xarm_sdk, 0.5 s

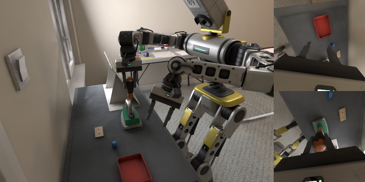R 515 6 242, 0 0 -100, 96 -28 0, 33. L 507 240 191, 41 2 -91, 74 -59 32, 54. Base. Camera 783 717 574, -35 -83 -43, -91 41 -4
right.set_servo_cartesian([514.8, 6.3, 242.4, 179.9, -0.1, 73.6])
right.set_gripper_position(252)
left.set_servo_cartesian([507.2, 240.1, 190.7, 160.6, -14.7, 56.4])
left.set_gripper_position(417)
base.move(0.0, 0.0, 0.0)

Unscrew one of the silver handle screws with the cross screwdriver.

right.set_servo_cartesian([512.5, 5.2, 241.5, 180.3, -0.1, 136.5])
right.set_gripper_position(3)
left.set_servo_cartesian([507.1, 240.3, 190.9, 160.6, -14.7, 56.4])
